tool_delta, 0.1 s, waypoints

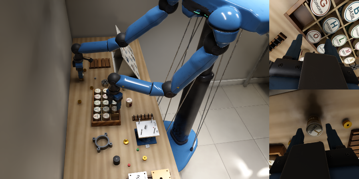R -346 1110 1255, 0 100 0, -17 0 99, 59. L -75 1079 931, 0 100 0, -77 0 64, 59. Base. Camera 2017, 3 71 71, 100 -5 0

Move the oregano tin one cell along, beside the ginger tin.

R500500500 L498499525501500499500 B500500500
